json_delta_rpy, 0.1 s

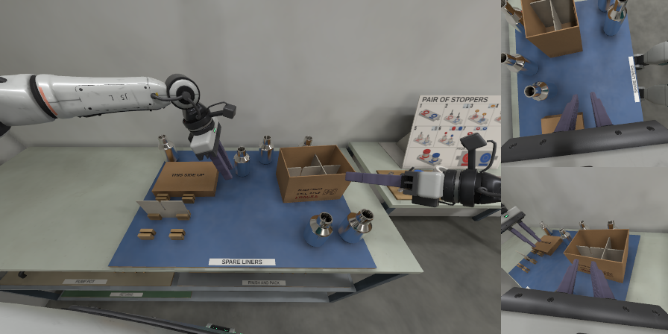R 498 -225 985, 52 65 -55, 49 -76 -43, 30. L 500 139 947, 6 -27 -96, -98 -18 -1, 30. Base. Head 9 45. Camera 150 12 1332, 70 11 -71, 15 -99 0

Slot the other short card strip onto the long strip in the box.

{"right": {"position": {"x": -5.9, "y": -2.4, "z": 1.6}, "rotation": {"roll": 2.1, "pitch": -1.4, "yaw": 0.6}}, "left": {"position": {"x": -6.6, "y": 14.2, "z": -0.8}, "rotation": {"roll": 1.1, "pitch": 0.2, "yaw": -0.2}}}
